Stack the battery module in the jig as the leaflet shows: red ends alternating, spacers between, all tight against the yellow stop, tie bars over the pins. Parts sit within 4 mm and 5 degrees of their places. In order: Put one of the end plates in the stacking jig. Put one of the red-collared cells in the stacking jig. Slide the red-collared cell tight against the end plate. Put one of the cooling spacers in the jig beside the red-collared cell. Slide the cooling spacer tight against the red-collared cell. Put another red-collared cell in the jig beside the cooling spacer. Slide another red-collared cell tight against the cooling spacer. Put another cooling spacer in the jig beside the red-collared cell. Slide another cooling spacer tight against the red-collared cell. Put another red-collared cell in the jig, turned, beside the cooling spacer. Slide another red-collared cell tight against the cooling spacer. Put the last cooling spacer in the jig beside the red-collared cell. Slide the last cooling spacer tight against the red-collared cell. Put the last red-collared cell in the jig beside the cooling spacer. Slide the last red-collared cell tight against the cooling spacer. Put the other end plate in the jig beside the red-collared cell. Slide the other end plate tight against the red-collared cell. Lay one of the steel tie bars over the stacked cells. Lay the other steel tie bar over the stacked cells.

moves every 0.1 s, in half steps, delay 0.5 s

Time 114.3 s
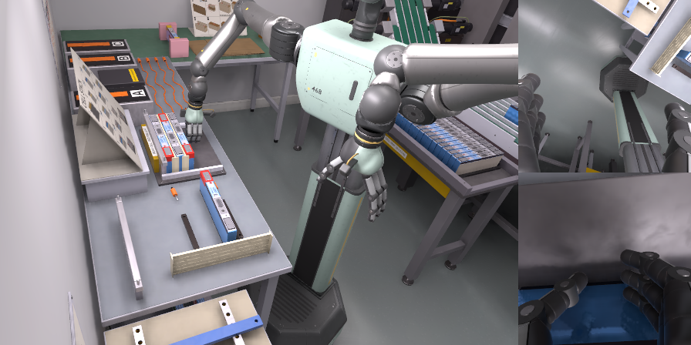C538 R454741613490599495540500408031t500475645i523522647m500524647r477524647e504613646 L568642419500600499425501566126t500576645i523426647m500426647r477426647e643557422

R536488388501500497500t500511496i500494498m500494498r500494498e447512477
R538496383t500500501i500501500m500499500r500499500e431514464
R539498384t500497502i500501501m500501501r500501501e423516454
R539498384e415520446
R538496387497500499500
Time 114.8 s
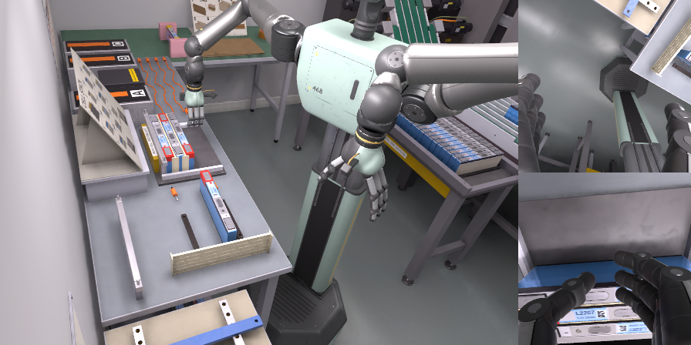C538 R458720603499600499539499408018t500482644i523518646m500518646r477518646e503609645 L569643419500600499425501566126t500576645i523426647m500426647r477426647e643557422

R538498387
R536498388t500499500
R537498385
R537498385497502499500
R538498389
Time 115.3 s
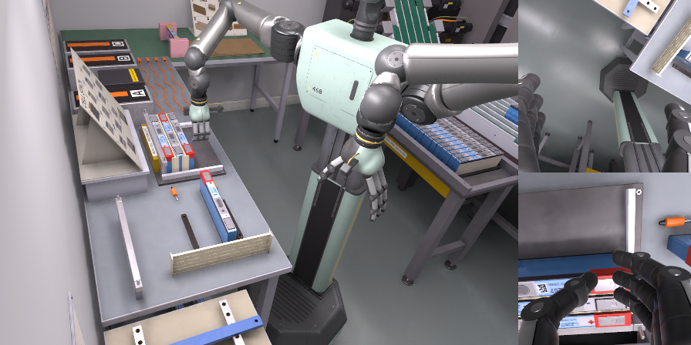C538 R467720571500600499539499408017t500482645i523517646m500517647r477517647e481614631 L568642419500600499425501566126t500576645i523426647m500426647r477426647e643556422

R538498387
R538498387e454512357
R535496386e465504359
R535496386
R538498387497500499500
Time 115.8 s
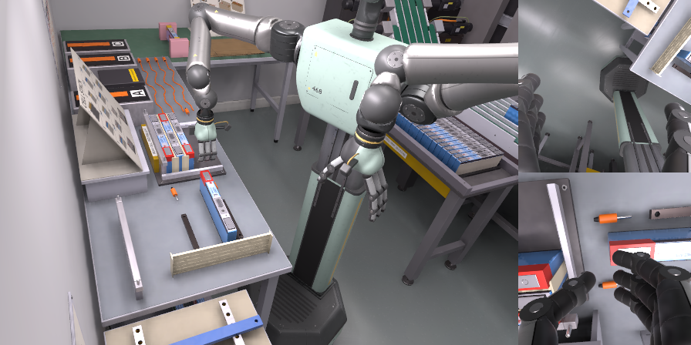C538 R476720539501600498539498408018t500481645i523517646m500517647r477517647e458618601 L568643419500600499425501566126t500576645i523426647m500426647r477426647e643556422

R536498390
R536498388
R535498386e523504378
R537498385e530500384
R534498389e536500394
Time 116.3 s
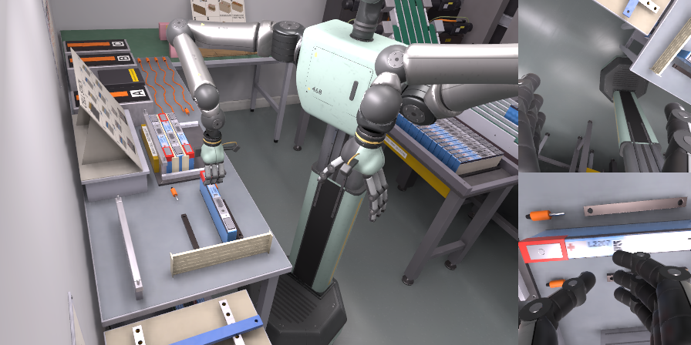C538 R485720508501600498539498408018t500481645i523517646m500517647r477517647e451621564 L569642419500600499425501566126t500576645i523426647m500426647r477426647e643557422

R533500391497502499500
R531510403
R527524419
R515532453
R504534488
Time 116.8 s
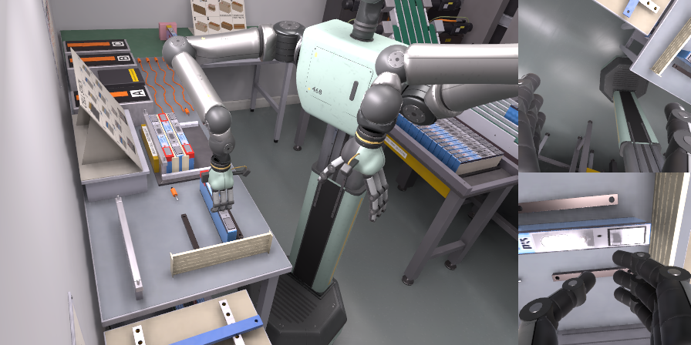C538 R494720476501600497538497408018t500481645i523517646m500517647r477517647e457622532 L569643419500600499425501566126t500576645i523426647m500426647r477426647e643557422

R500522504
hold
R500498504498500501500
R499498503
R499502503
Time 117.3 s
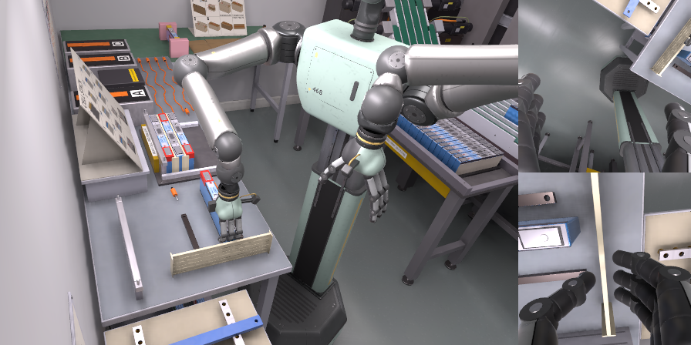C538 R500725455502600497537496407018t500481645i523517646m500517647r477517647e466627516 L569643418500600499425500566126t500576645i523426647m500426647r477426647e643557422

R499512503
R498524505
R498532505
R498536505
R499532503
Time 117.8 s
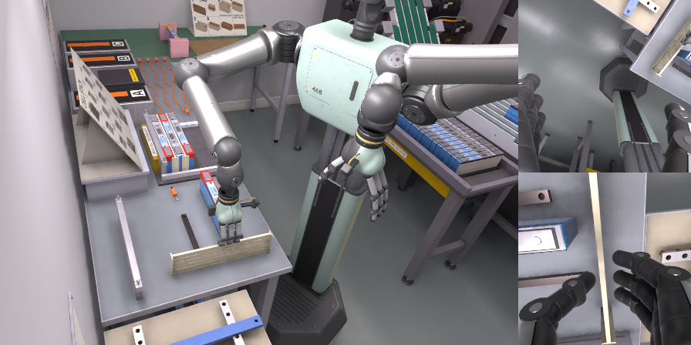C538 R500727455502600496538496407018t500481645i523517646m500517647r477517647e466628517 L569642419500600499425501566126t500576645i523426647m500426647r477426647e643557422

R501526502
R502514504
hold
R499498503
hold
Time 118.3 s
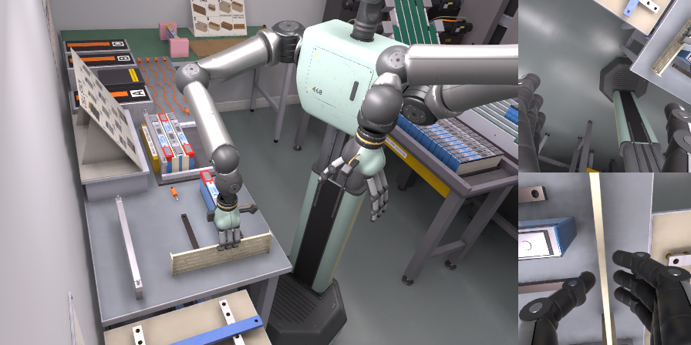C538 R499735456502600496538496407018t500481645i523517646m500517647r477517647e467633517 L569643419500600499425501566126t500576645i523426647m500426647r477426647e643557422

hold
hold
R499500503
R497500503
hold
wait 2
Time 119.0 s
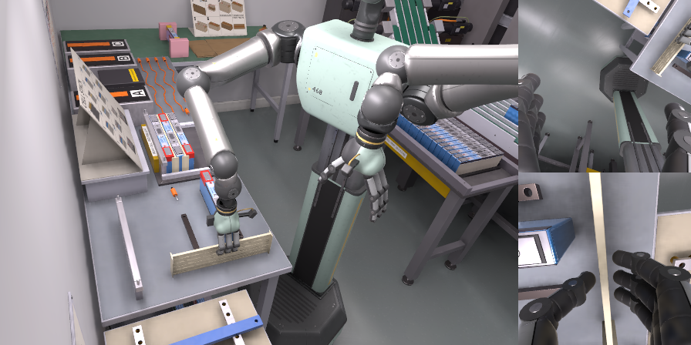C538 R499738456502600496538496407018t500481645i523517646m500517647r477517647e468634517 L569643419500600499425501566126t500576645i523426647m500426647r477426647e643557422

Rt500503500i500497500m500497500r500497500
Rt500505500i500495500m500495500r500495500
Rt500505500m500495500r500495500
Rt500505500i500495500m500495500r500495500
Rt500505500i500495500m500495500r500495500
Rt500505500i500495500m500495500r500495500
Rt500501500i500495500m500497500r500497500
Rt500510496i500495498m500495498r500495498
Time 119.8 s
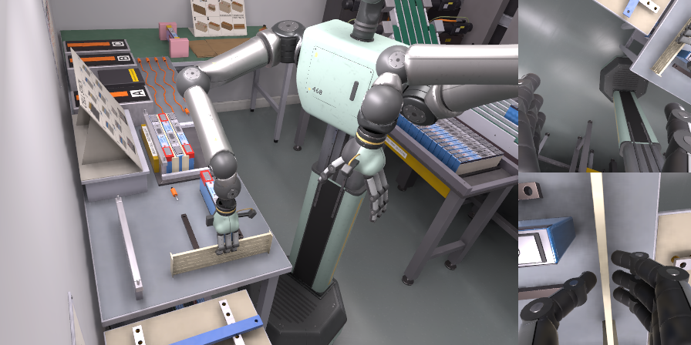C538 R499738456502600496538496407012t500484645i523514647m500514647r477514647e468634517 L569643419500600499425501566126t500576645i523426647m500426647r477426647e643557422

Rt500523487i500489494m500488494r500488494
Rt500533478i500483491m500482491r500482491
R499492503r500482491e500492496
R501474502t500532479i500483491m500482491e497482497
R501448502t500531480r500482491e490468502
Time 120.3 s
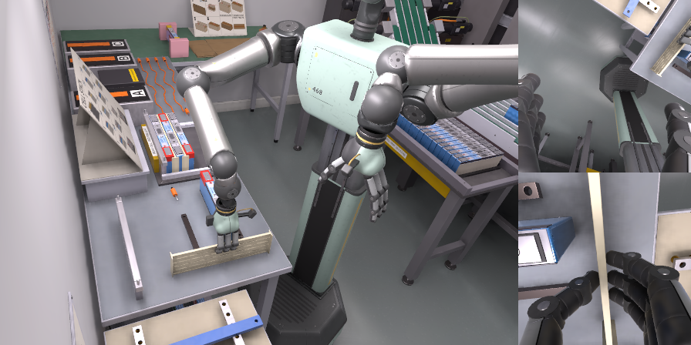C538 R499738456502600496538496407005t500487646i523509647m500509647r477509647e468634517 L569643419500600499425501566126t500576645i523426647m500426647r477426647e643557422

R502422504i500482491
R500402504
R502394504e490424498
R494400516500494500500e487408505 Le495500498
R482420546500484500500e476414536
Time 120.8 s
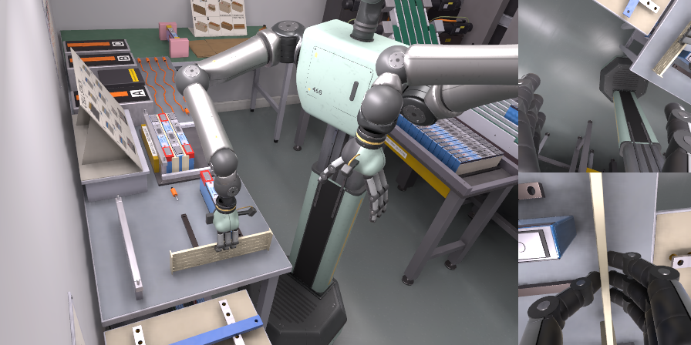C538 R499733456501600496538496407001t500490644i523509646m500509647r477509647e467630517 L569643419500600499425501566126t500576645i523426647m500426647r477426647e643557422

R468448580502476499500e465440567
R459474604502468499500
R454494614502464499500
R453498617500462500500
R455498616500464500500
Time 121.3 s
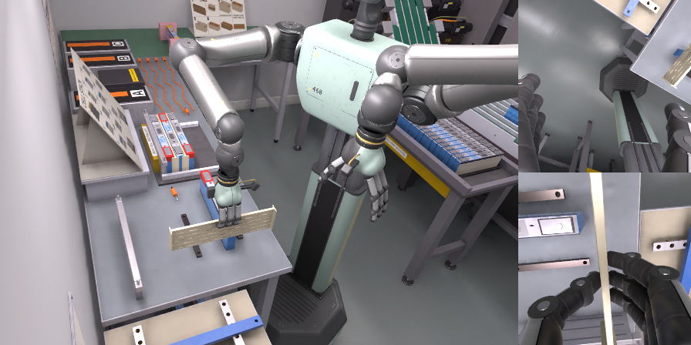C538 R497708460501600495543495410001t500490644i523509646m500509646r477509647e461610522 L569643418500600499425500566126t500576645i523426647m500426647r477426647e643557422

R456500613501464502500e483494615
R457500615503462501500e491492619
R458498613502462499500
R460498616500464500500
R460498618501464502500
